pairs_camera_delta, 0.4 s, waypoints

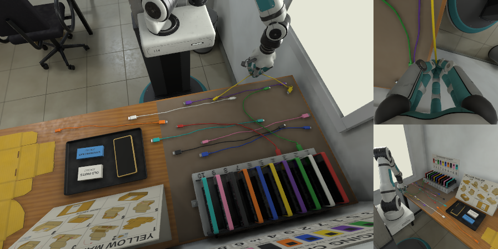R 319 -238 884, 2 39 92, 44 -83 34, 4, tips 0 -9 148, 10 -1 149, 3 7 150, -7 11 148, -7 -1 151. Base. Camera 1599, -2 -39 -92

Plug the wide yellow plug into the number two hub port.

position x=+48 y=+126 z=-73 rotation rx=+0.0 ry=-4.0 rz=-9.3 grip=-4 thumb thumb_x=+0 thumb_y=+12 thumb_z=-7 index index_x=-18 index_y=+3 index_z=-10 middle middle_x=-10 middle_y=-16 middle_z=-11 ring ring_x=+9 ring_y=-15 ring_z=-10 little little_x=+19 little_y=+5 little_z=-10 | base forward=+0 left=+0 turn_left=+0.0
